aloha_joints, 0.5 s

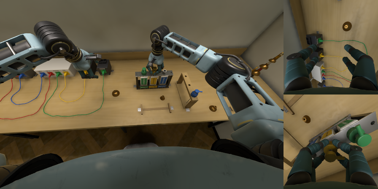R joints 79 22 -77 68 -103 94 166, 571 -120 154, 0 0 -100, 53 85 0, 6, tips 19 -11 129, 19 11 129, -19 12 130, -19 -14 130. L joints 93 61 -85 118 -106 82 -124, 513 223 250, 43 -1 -90, -90 1 -43, 66, tips 19 41 131, 19 -42 131, -19 -42 131, -19 41 131. Torso joints 733. Base. Camera 123 -4 599, 53 -4 -85, -7 -100 0
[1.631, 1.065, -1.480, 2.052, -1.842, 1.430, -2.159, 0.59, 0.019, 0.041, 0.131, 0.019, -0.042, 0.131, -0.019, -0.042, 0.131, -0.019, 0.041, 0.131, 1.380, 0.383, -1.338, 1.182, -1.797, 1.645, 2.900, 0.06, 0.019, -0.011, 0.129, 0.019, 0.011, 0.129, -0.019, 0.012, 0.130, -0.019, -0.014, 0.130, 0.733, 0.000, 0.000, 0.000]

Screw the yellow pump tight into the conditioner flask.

[1.631, 1.066, -1.479, 2.054, -1.842, 1.431, -2.158, 0.59, 0.019, 0.042, 0.132, 0.019, -0.042, 0.131, -0.019, -0.041, 0.131, -0.019, 0.041, 0.131, 1.390, 0.380, -1.351, 1.176, -1.786, 1.643, 2.645, 0.27, 0.019, -0.023, 0.131, 0.019, 0.024, 0.132, -0.019, 0.023, 0.131, -0.019, -0.023, 0.131, 0.733, 0.000, 0.000, 0.000]
